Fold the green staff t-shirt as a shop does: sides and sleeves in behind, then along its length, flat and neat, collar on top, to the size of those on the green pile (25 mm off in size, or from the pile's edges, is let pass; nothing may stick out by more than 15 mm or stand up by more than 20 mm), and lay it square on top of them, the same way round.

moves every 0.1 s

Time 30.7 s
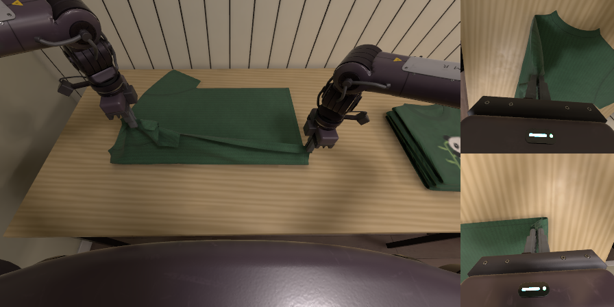C558 R565634337500600499500499400004e611539286 L429612345500600499476501597004e391526284 E500558

R500502508 L500508522501489500500e516502517
R500503507 L500508519501490500500e515504516
R500502505 L499507514500492500500
R500501503 L499504509500495500500
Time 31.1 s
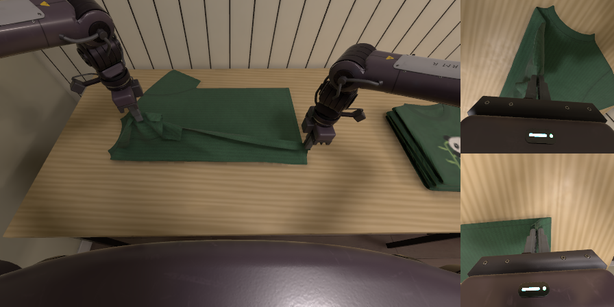C558 R565635340500600499500499400004e609540287 L428616354500600499461501592004e397527290 E500558

L500501503
hold
hold
hold
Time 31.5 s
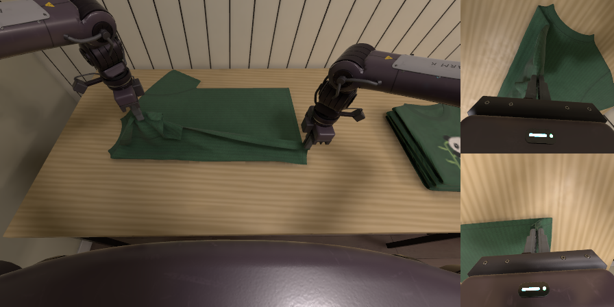C558 R565636341500600499500499400004e609540288 L429616355500600500460500592004e397527290 E500558

hold
hold
hold
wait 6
R501498498 L500497497
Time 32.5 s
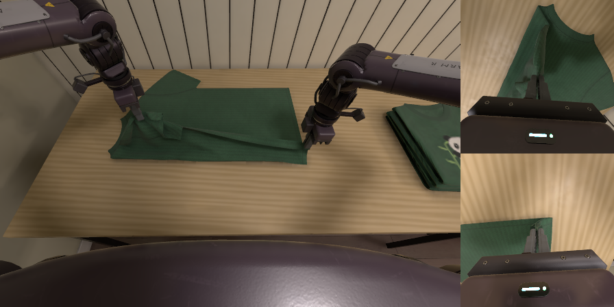C558 R565636341500600499500499400004e609540288 L429616355500600500460501592004e397527290 E500558

R501497497 L500494495500501500500
R500495495 L499490492500503500500
R500494494 L499487489501505500500
R500493493 L500485486501505500500
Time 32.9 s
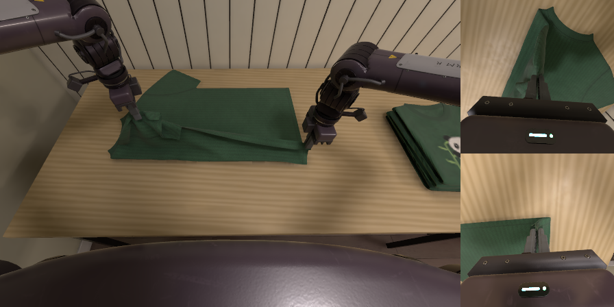C558 R565634339500600500500500400004e610539287 L428613352500600500464500593004e395526288 E500558

R500493492500499500500 L500484484500506501500e497489492
R500494492 L499485485500506501500e500485492
R501495492 L500486486500506500500e498488491
R501496493 L500488485500505500500
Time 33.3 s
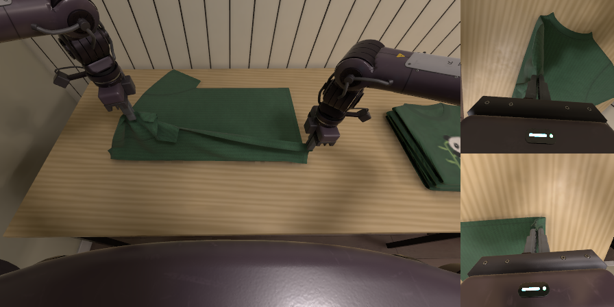C558 R565631337500600500501500400004e612539285 L428606346500600501473499596004e392521283 E500558

R500497493 L500490485499505500500
R499498492 L500490485499505500500
R500498492 L500490484500505500500e496493491
R500498492 L500493485500506500500e497491490
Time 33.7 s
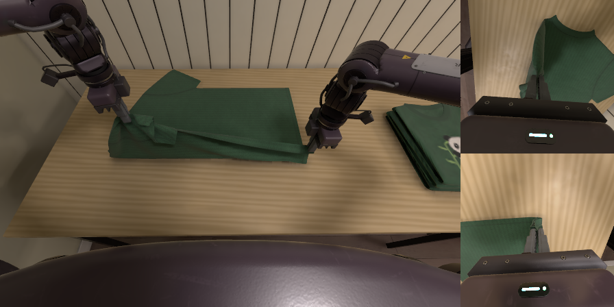C558 R565631334500600500501500400004e614538283 L428602340500600500481500598004e390519278 E500558

R501498493 L500495485500505500500e498493492
R501500493 L500499486500505500500e497498494
R500501494 L500502487500505500500
R499503494 L499506487500505500500
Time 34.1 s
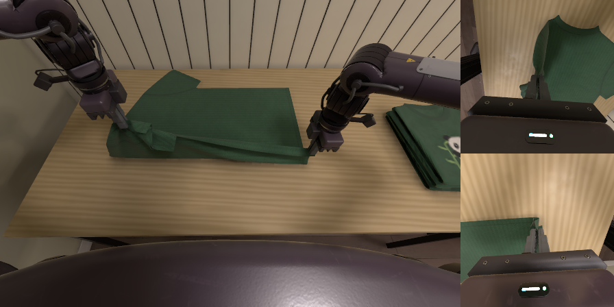C558 R565631331500600500501500400004e615539282 L429602334500600500489500599004e387517274 E500558

R500504494 L499508487500505500500
R500504493 L500509486500505500500
R500504494 L500509487500504500500
R500504495 L500509489500504500500
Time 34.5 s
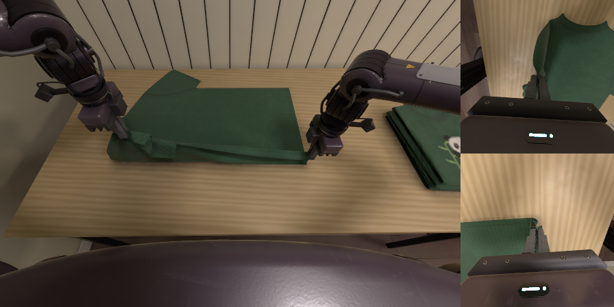C558 R565633329500600500501500400004e615540281 L428606329500600500495500600004e384520271 E500558

R501504495 L501509491500503500500
R501503496 L501506493500502500500
R500502498 L500504495500502500500
hold
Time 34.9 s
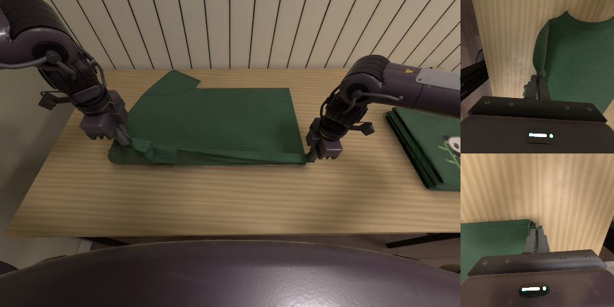C558 R565634328500600500501500400004e616540281 L429609326500600500499500600004e383522271 E500558

hold
hold
hold
hold
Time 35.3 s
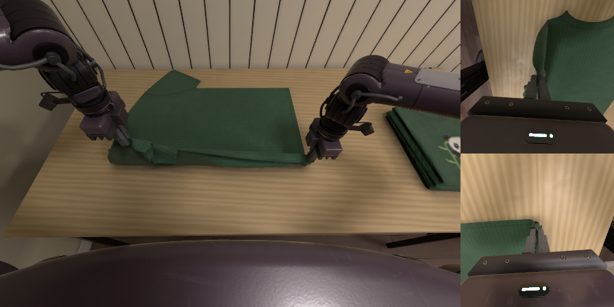C558 R565634328500600500501500400004e616540281 L428609326500600500499500600004e383522270 E500558

hold
hold
hold
hold
hold
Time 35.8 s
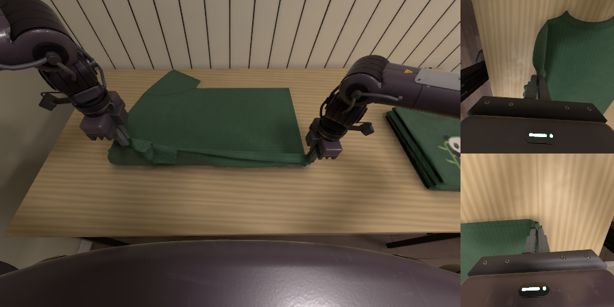C558 R565634328500600500501500400004e616540281 L428609326500600500499500600004e383522270 E500558

L500501500500499500500
R500500500 L500502503500497501500
R500500502 L500504506500495501500
R500501504501500500500 L500506509501493500500
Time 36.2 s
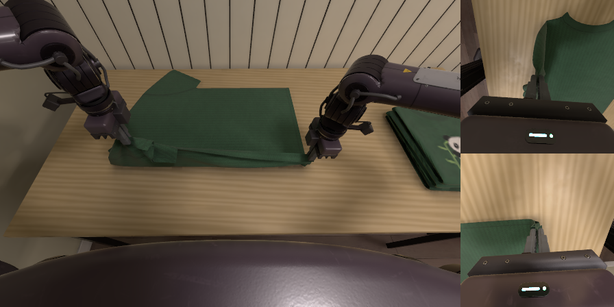C558 R565635329500600500501500400004e616540281 L428611329500600500494500600004e384522272 E500558

R500501505 L500508511501491500500
R500501504 L500509513500490500500
R500501504500501499500 L500509513500490500500e510499514
R501502505 L500510513500490500500
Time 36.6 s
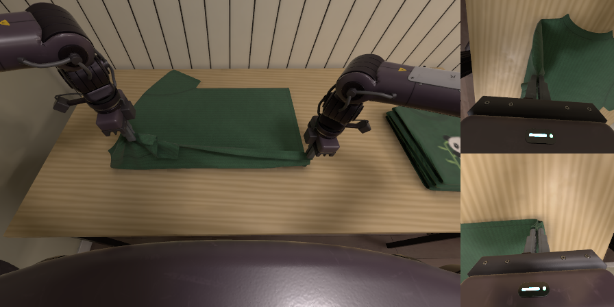C558 R565635331500600500500500400004e614541282 L428615335500600500479500598004e387522277 E500558

R501502505500500500500 L500511513501490500500
R500503505 L500512513501490500500
R500503505 L500513513500489500500
R500504506 L500515514500489500500
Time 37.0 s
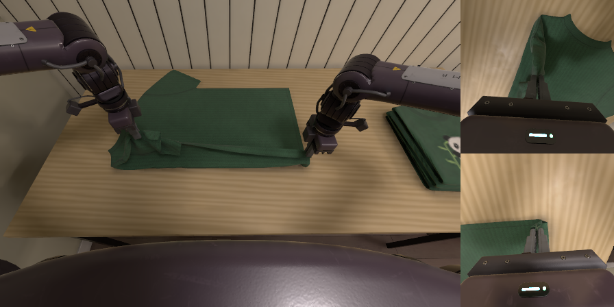C558 R565637334500600500500500400004e613541284 L428621341500600500463500593004e390525282 E500558

R500505506 L500516516501489500500
R500506506e493499507 L500516516501488500500e509516516
R500506505 L500516516500488500500e509518516
R500505506 L499516515500488500500e511513515
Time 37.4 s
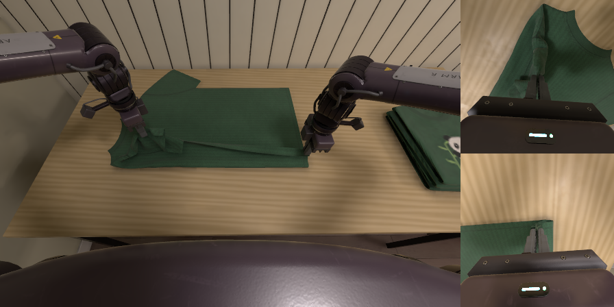C558 R565640337500600500500500400004e611541286 L428629348500600499447500585004e393530288 E500558

R500505505 L500514514501489500500
R500505505 L500513514501490500500
R500504505 L500513514500490500500
R500504505 L500512514500490500500
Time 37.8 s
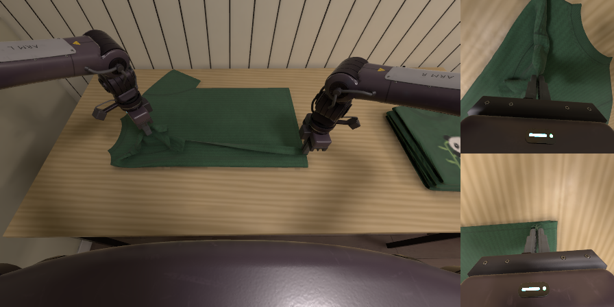C558 R565642340500600500500500400004e609542288 L428635355500600500435500576004e398534293 E500558

R500504506 L500512514501490500500
R500504506 L500512514501490500500
R500504505 L499512514500490501500
R500504505 L500511515500491500500
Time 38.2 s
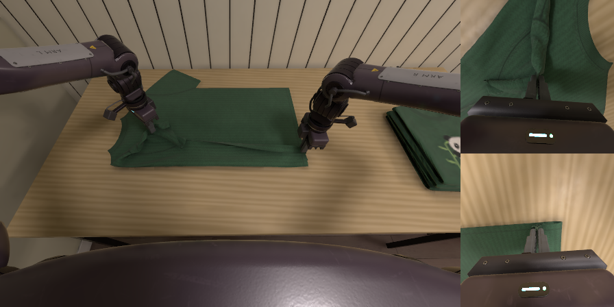C558 R565644343500600500500500400004e608543290 L428641362500600500424500565004e403539298 E500558

R501504505 L500510514500491500500
R500504505 L500509512501491500500
R500503504 L500508510501493500500
R500502503 L500506508500494500500
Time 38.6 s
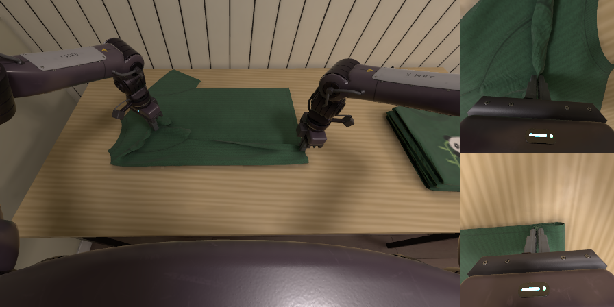C558 R565646345500600500500500400004e606544291 L428645368500600500417500556004e408543301 E500558

R500501502 L500504505500496500500
R500501501 L500502503501497500500
L499501501
R500499499
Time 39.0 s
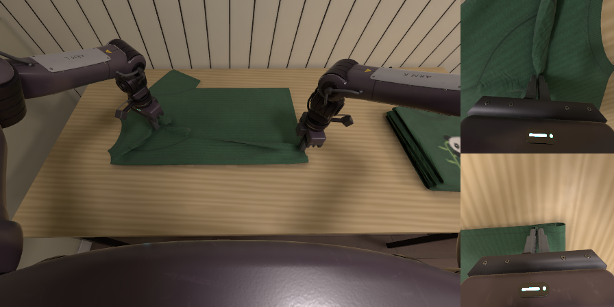C558 R565647346500600500500500400004e605544292 L428646369500600500415500553004e410545303 E500558

hold
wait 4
R500499499500500500510 L499499499500500500510
R500499500
R500500501 L499500499
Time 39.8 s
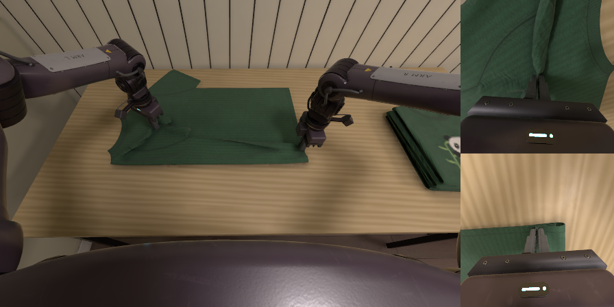C558 R565647346500600500500500400004e605544292 L428646370500600500415500553004e410545303 E500558

R500500502500500500517 L498500499499500501518
R500499502 L497499500
R500499502500500500511 L497499501500500500510
R500499502 L497499500
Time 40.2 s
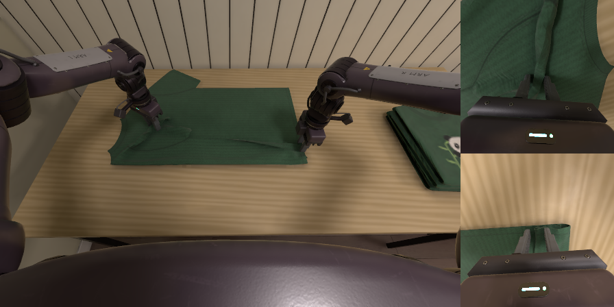C558 R565647347500600500500500400029e604545293 L427646370499600499415500553028e412546303 E500558

R499499503500500500507 L496499500500500500508
R499499503 L496499501
R500499503500500500503 L497499501
R501499503 L497499500
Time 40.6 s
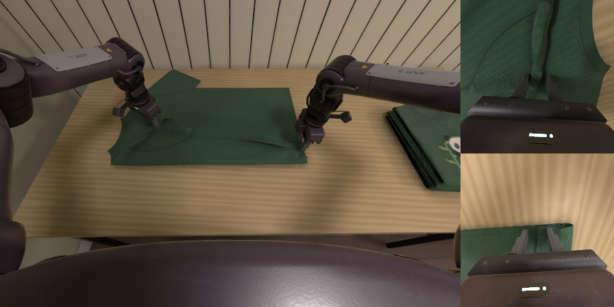C558 R565647349500600500500500400039e603545294 L425646371499600499415500553036e412546303 E500558

R500499504 L496499500501500500505
R500498504 L495498501
R500498504500500500505 L494497502
R500498505 L495497501
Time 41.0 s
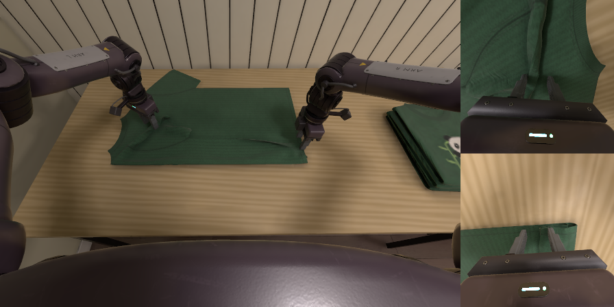C558 R565646352500600500500500400044e602545295 L423646372500600500415500553041e412546303 E500558

R500497505 L496498501500500500505
R500497504 L496497501
R500496504 L497496500
R500495504 L498494499
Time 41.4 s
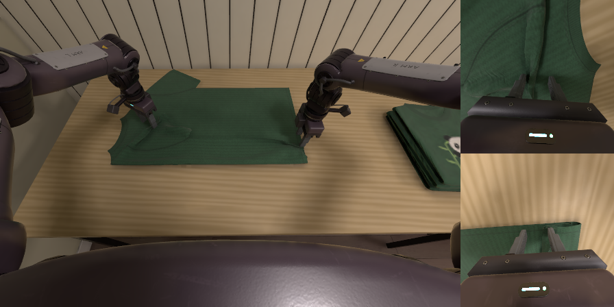C558 R565645354500600500500500400044e600544296 L422645373500600500415500553046e413546304 E500558

R500492504501500500503 L499493499500499500500
R500489503 L499490499
R500486503500500500500 L499486499
R500484504 L499484499500499500500
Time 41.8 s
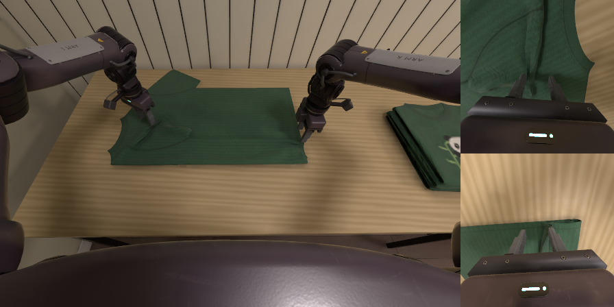C558 R565640356500600500500500400047e600543296 L421640374500600500415500552046e412544303 E500558

R500483504 L500483499
R500482504 L500482499500499500500
R500481503e494491503 L499482499
R500481503e493489503 L499482498500499500500
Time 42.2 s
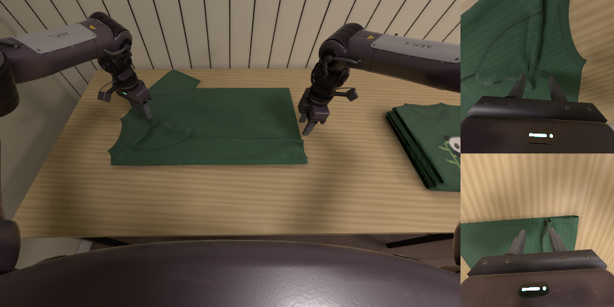C558 R565633358500600500500500400047e599539296 L421632374500600500414500551046e412540303 E500558

R500482503 L500483498
R500485502 L500485499500499500500
R500487501 L500487499
R500490501 L500491498
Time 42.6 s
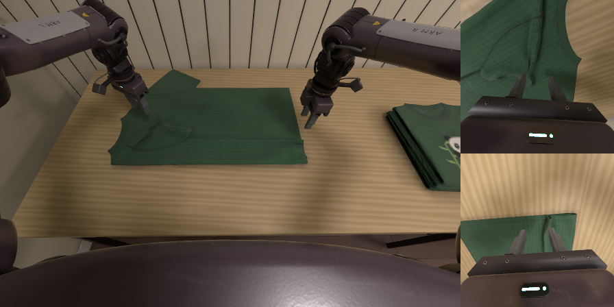C558 R565626360500600500500500400047e598536296 L421626374500600500413500550046e411537302 E500558

R500494500 L500494498
R500497499 L500497498
hold
L500499498
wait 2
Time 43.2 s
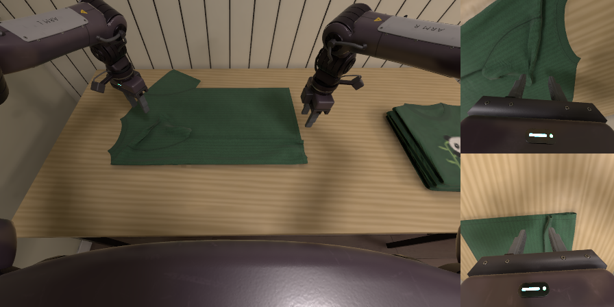C558 R565625360500600500500500400047e598535296 L421625374500600500413500550046e411536302 E500558

hold
R500500498
L500499497
R500499498
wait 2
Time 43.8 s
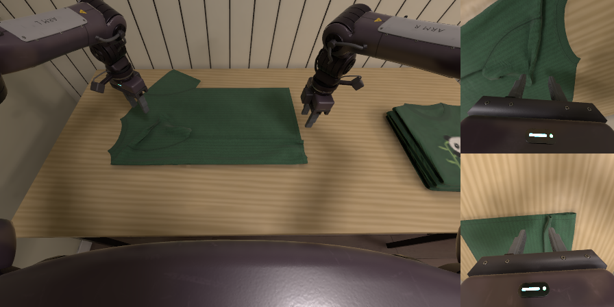C558 R565625360500600500500500400047e598535296 L421625374500600500413500550046e411536302 E500558

hold
B502500500
B507500500
B515501500
L500501500 B523501500
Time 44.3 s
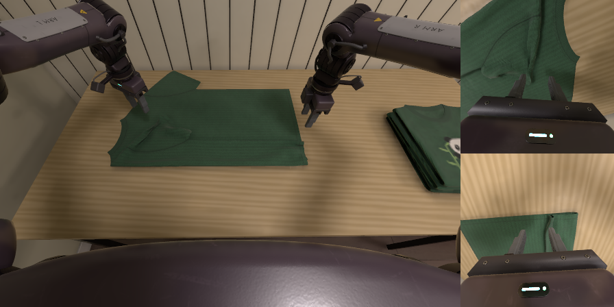C558 R565625361500600501500501400047e598535298 L421625375500600500413500550046e411537303 E500558

B529501501
B534502501
B539502501
B542502500
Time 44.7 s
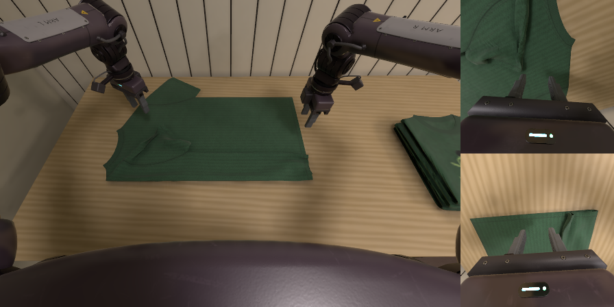C558 R565625360500600500500500400047e598535296 L421625374500600500413500550046e411537302 E500558

B542502501
B542502501
B540502501
B537502500
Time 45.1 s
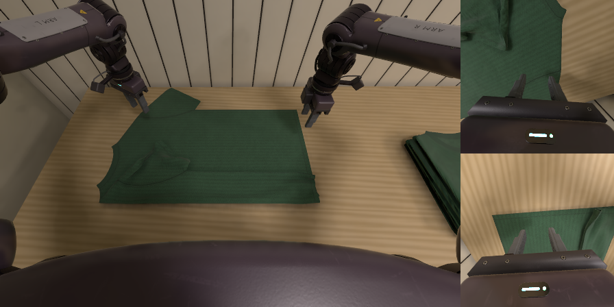C558 R565625360500600500500500400047e598535296 L421625374500600500413500550046e411536301 E500558

B532502500
B527501501
B520501501
B513500500
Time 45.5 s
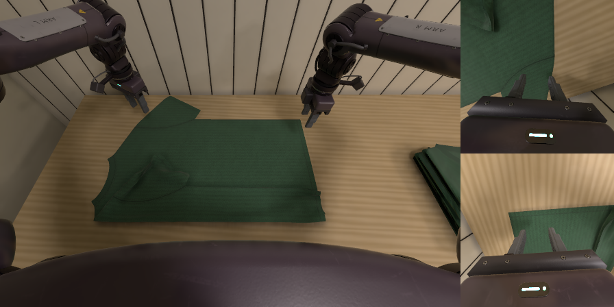C558 R565625359500600500500500400047e598535295 L421625373500600500413500550046e411536301 E500558

R500499497
hold
hold
hold
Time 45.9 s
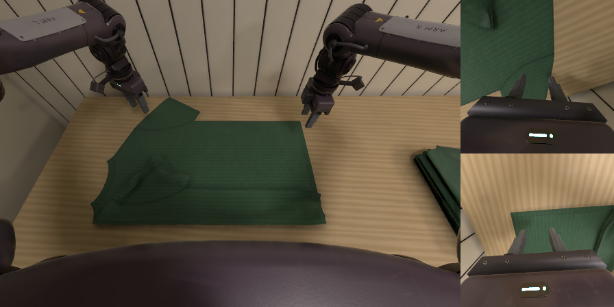C558 R565625359500600500500500400047e598535296 L421625374500600500413500550046e411536302 E500558

hold
hold
hold
hold
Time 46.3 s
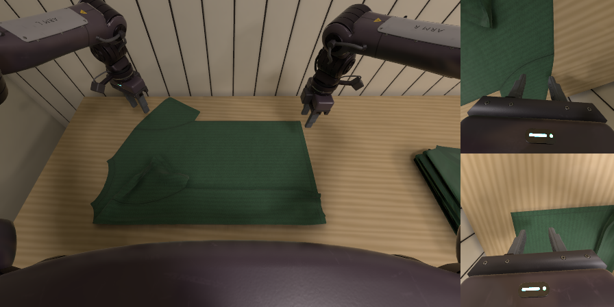C558 R565626360500600500500500400047e598535296 L421626374500600500413500550046e411536302 E500558

hold
R500500500 L501500500501500500500
R500502502 L502503504502500499500
R501505505 L504505508503500498500
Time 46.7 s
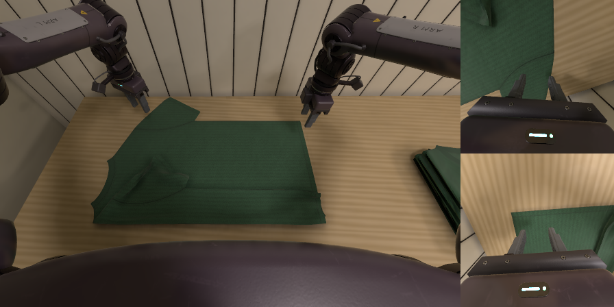C558 R565626360500600500500500400047e598535297 L421626375500600501413500550046e411537302 E500558

R502507507 L505506511504501497500
R502508509 L506508513505501497500
R502509510 L506509515506501497500
R503510510 L506510517507501496500
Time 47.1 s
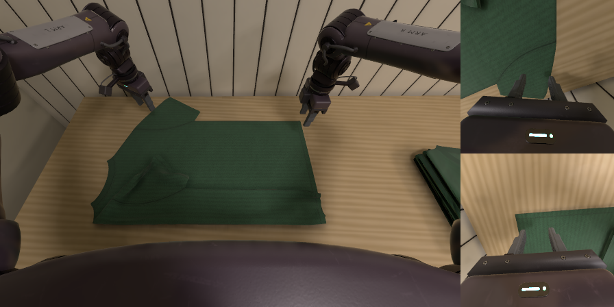C558 R566630365500600500500500400047e594538299 L424630382505600508414500551046e412540303 E500558

R503511511 L506511517507500496500
R502511510 L506511516506500496500
R502511509 L506510515506501497500
R502510507 L505509512505501497500
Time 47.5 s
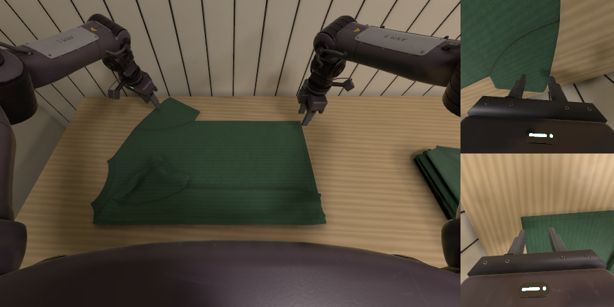C558 R567635370500600500500500400047e590541302 L426635390511598517415500552046e414545304 E500558

R501509505500501500500 L503509508504500498500
R501509504 L502508505503500498500
R501509502 L502508504503500498500
R501509501 L502508503503500499500
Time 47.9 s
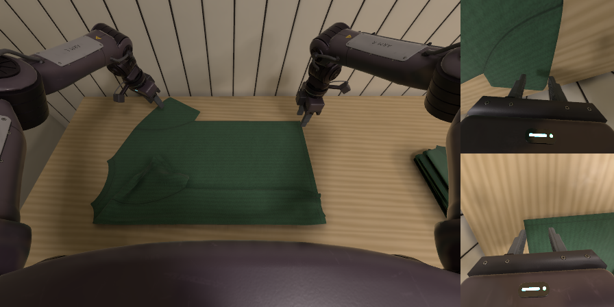C558 R567639372500600500499500400047e586544304 L427639393514597522415501552046e415549305 E500558

R501509501 L501508503502500499500
R501510501 L500508503502500499500
R500509501 L501509502502500499500
R500509500 L501508501
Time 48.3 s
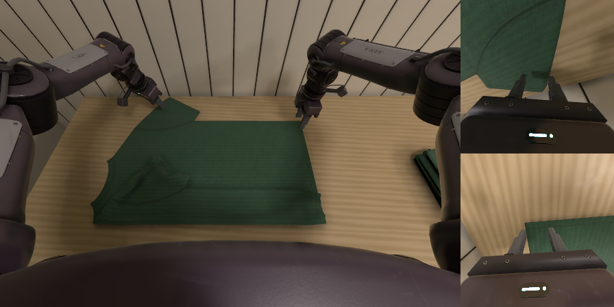C558 R568644373500600500499500400047e584547305 L428643396515596525415500552046e417553305 E500558

R500508500 L502507501501500499500
R501507500 L501506500
R501506499 L500505500501500500500
R500504499 L501503499
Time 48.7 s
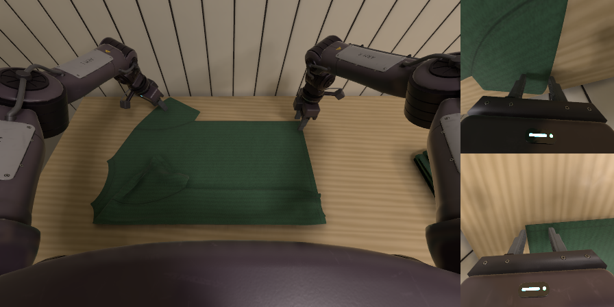C558 R568648374500600500499500400047e582550305 L428647397516595526415500552046e419556306 E500558

R500502499 L501501498501500500500
hold
hold
L500499497
hold
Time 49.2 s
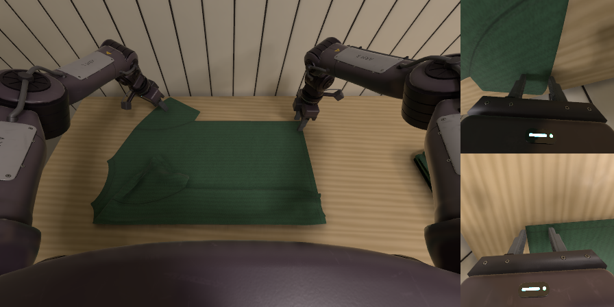C558 R568648374500600500499500400047e582550306 L428647398516595526415500552046e419556306 E500558

hold
L500500496
R500500497 L501500496
R500500496 L501501496500499500500
R500501496 L501502496
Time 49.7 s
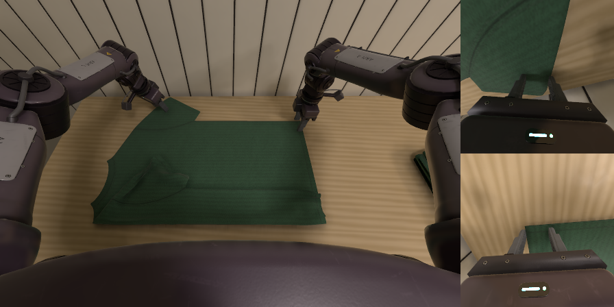C558 R568649374500600500499500400047e582550305 L428648397516595526415500552046e419556306 E500558

R500501497
R500500497 L501500496
hold
L500499497
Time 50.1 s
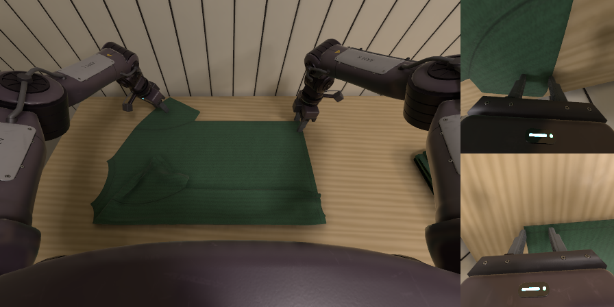C558 R568649374500600500499500400047e583550305 L429649397516595526414500552046e419557305 E500558

hold
hold
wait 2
L500499496
hold
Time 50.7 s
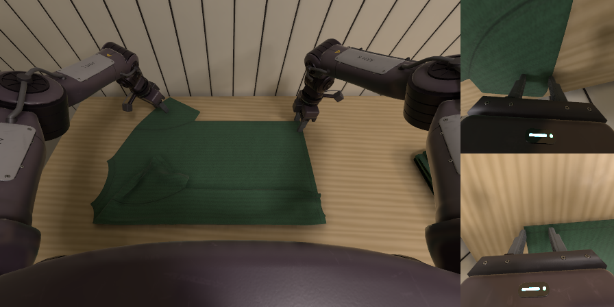C558 R568649374500600500499500400047e583550305 L428649397516595526414500552046e419557305 E500558

hold
hold
R500500498 L501499497
R500502498 L501500497
R500502498 L501501497
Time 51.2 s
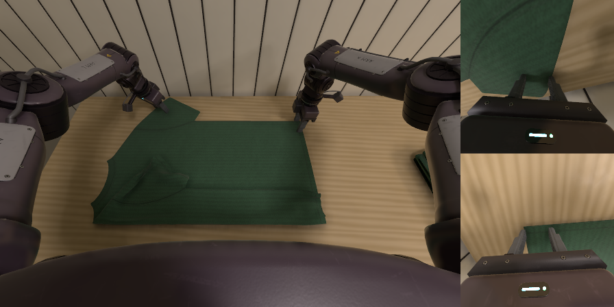C558 R568650374500600500499500400047e583551305 L429649397516595526414500552046e419557305 E500558

R501502497501500500497
R501503497
R500502498500500500490 L501501498
R500502498499500499497
